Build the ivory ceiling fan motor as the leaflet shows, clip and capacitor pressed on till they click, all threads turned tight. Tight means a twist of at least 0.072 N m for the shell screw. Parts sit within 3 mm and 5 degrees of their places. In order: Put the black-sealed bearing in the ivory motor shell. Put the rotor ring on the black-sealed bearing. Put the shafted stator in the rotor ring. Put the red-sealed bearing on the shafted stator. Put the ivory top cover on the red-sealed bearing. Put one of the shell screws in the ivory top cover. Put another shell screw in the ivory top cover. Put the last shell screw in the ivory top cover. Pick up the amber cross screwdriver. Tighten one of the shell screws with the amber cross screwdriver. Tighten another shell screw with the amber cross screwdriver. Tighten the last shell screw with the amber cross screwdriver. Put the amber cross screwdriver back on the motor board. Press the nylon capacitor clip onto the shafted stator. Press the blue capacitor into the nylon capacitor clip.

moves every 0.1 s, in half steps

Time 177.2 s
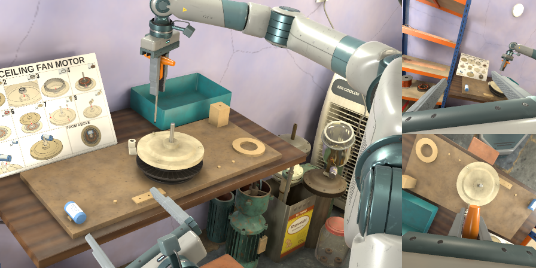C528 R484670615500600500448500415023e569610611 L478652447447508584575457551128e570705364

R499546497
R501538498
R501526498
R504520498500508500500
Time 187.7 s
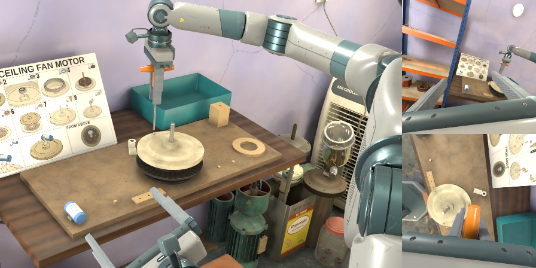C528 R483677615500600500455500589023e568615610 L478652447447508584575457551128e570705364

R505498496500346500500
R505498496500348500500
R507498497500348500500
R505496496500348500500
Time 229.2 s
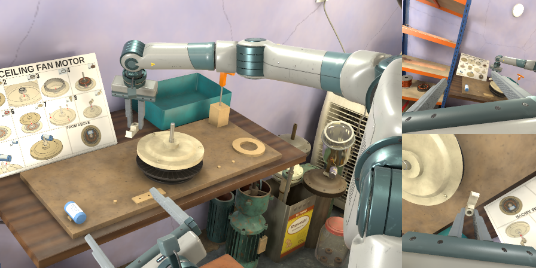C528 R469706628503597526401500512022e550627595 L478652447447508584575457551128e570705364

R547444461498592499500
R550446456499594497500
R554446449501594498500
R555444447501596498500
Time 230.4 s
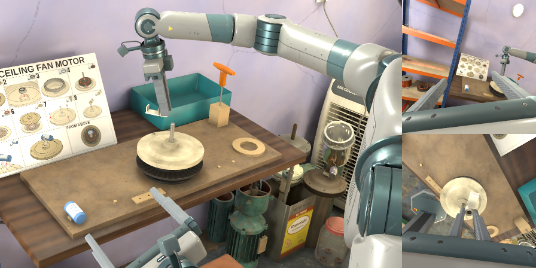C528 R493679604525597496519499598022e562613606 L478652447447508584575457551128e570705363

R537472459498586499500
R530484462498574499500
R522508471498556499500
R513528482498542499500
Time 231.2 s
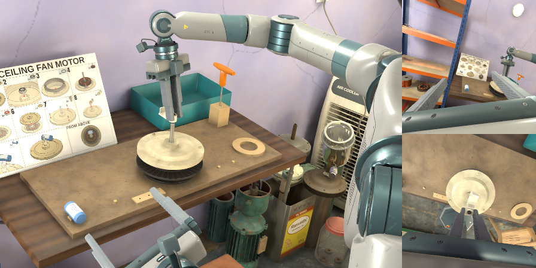C528 R499680597520596482567500574022e571615611 L478652447447508584575457551128e570705364

hold
R505504496
R508508495
R508514495500502500500
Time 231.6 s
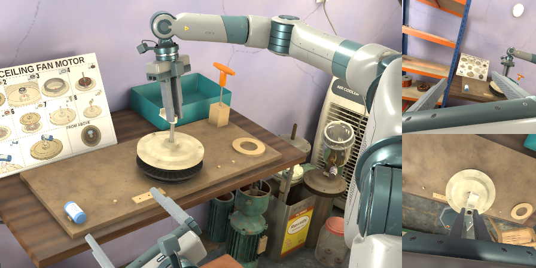C528 R499681597520596483567500574022e571615611 L478652447447508584575457551128e570705364

R504516498
R504518498
R501520498
R501526498
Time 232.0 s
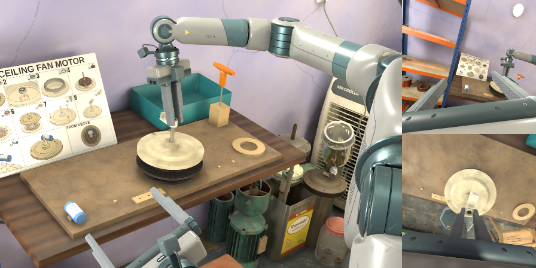C528 R499684597520596482568500574022e571617611 L478652447447508584575457551128e570705364

R501530498
R504536498
R504538498
R504538498
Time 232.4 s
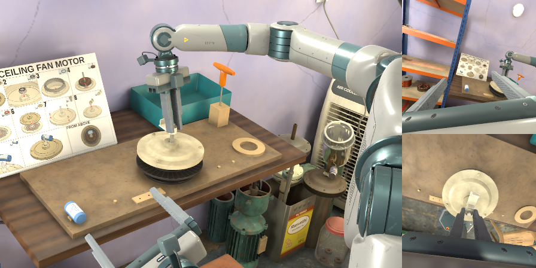C528 R499690597519597483567500574022e571619611 L478652447447508584575457551128e570705364

R503536499
R501534498
R501532498
R504528498500500500500
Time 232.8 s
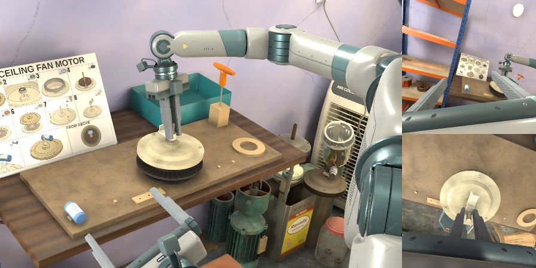C528 R499695597519597482568500574022e571622610 L479652447447508584575457551128e570705364

R504530498
hold
R504524498
R504510498
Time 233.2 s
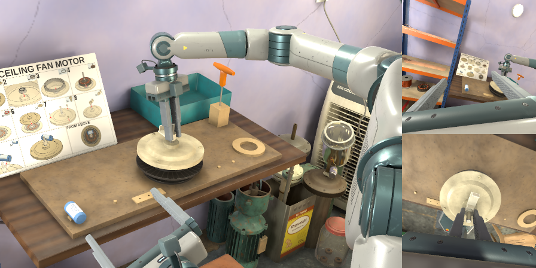C528 R499696597519597483567500574023e571622610 L479652447447508584575457551128e570705364

R504500498
R504494498
R504488498
hold
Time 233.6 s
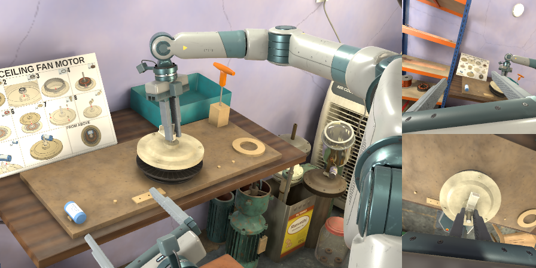C528 R499696597519597482567500574022e571622610 L478652448447508584575457551128e570705364

R504486498
hold
hold
R502492497
R502496497500500500521
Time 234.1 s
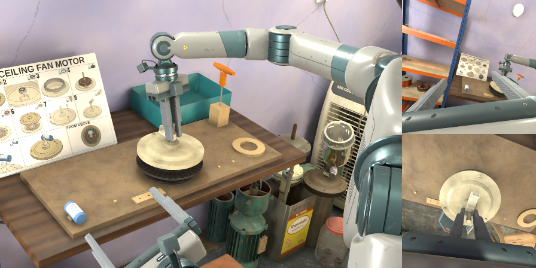C528 R499696597519597482567500574022e572622611 L478652448447508584575457551128e570705363

hold
hold
hold
R500498500
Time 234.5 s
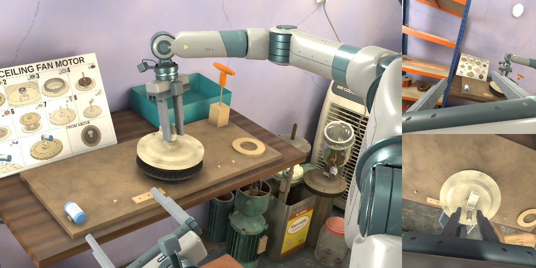C528 R499695597519597482567500574043e571622610 L479652447447508584575457551128e570705364

R499480502
R493454503500500500540
R482424503
R464406497501496503500
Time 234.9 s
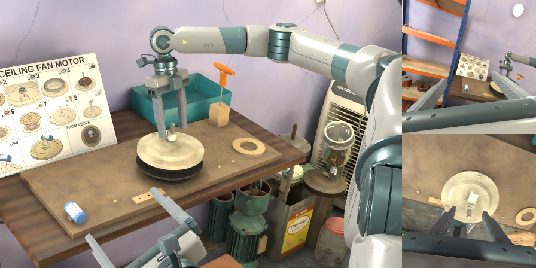C528 R498690598519597482568500574084e570620610 L479652447447508584575457551128e570705364

R438418474501478510500
R412442452501458522500
R395470430502446527500
R389490416503442530500
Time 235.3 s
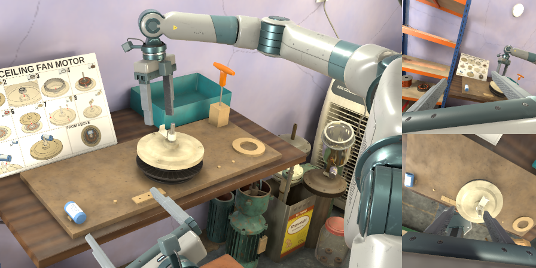C528 R486680592513598485553505584083e562615606 L478652447447508584575457551128e570705364

R392506409503442530500
R397518404500442531500
R403532401499442532500e449518457
R410542398499442532500
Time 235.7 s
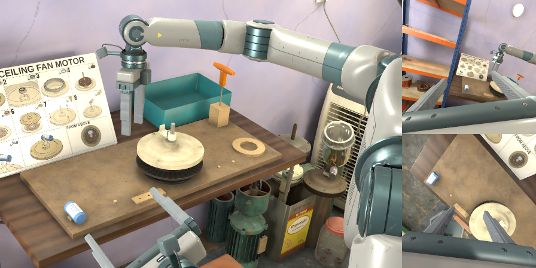C528 R468682577502599488522511597083e552617599 L478652447447508584575457551128e570705364

R419550395501442533500
R425556392502442532500
R430560392500442531500
R431562390500442531500
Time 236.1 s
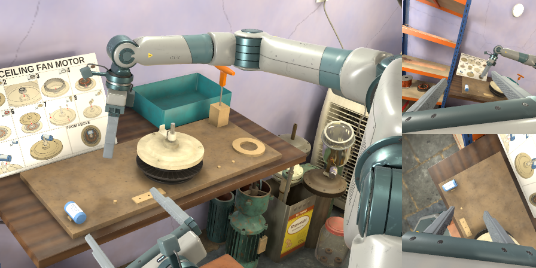C528 R455691560489599488487511599083e545622592 L478652447447508584575457551128e570705364

R433564391500444531500
R434564392500444531500
R441568396500446531500
R449570403498448529500
